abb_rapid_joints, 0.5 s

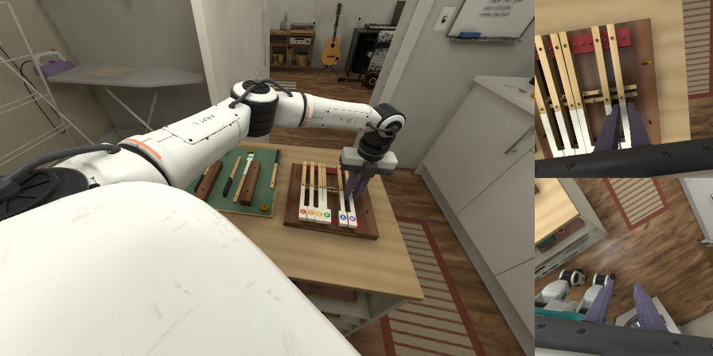R joints 88 70 -57 129 -70 114 -116, 310 -290 1075, 0 0 -100, -1 -100 0, 40. L joints 87 23 -99 59 -87 80 73, 594 189 872, 0 0 -100, 61 -79 0, 16. Torso joints 375. Base. Head 48 44. Camera 125 61 1348, 48 53 -70, 75 -67 0
T_ROB_R: MoveAbsJ [87.6,69.9,-56.8,129.5,-69.7,113.7,-115.9], vmax, fine, tool0;
T_ROB_R: g_MoveTo 39.8;
T_ROB_L: MoveAbsJ [87.1,23.2,-98.8,58.7,-87.1,80.2,73.3], vmax, fine, tool0;
T_ROB_L: g_MoveTo 15.7;
Set_torso [375.0];
Set_base [0.0,0.0,0.0];
Set_head [48.2,44.2];

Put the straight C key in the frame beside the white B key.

T_ROB_L: MoveAbsJ [88.7,23.6,-98.3,59.6,-86.6,81.9,73.6], vmax, fine, tool0;
T_ROB_L: g_MoveTo 15.8;
Set_base [-0.1,0.0,0.0];
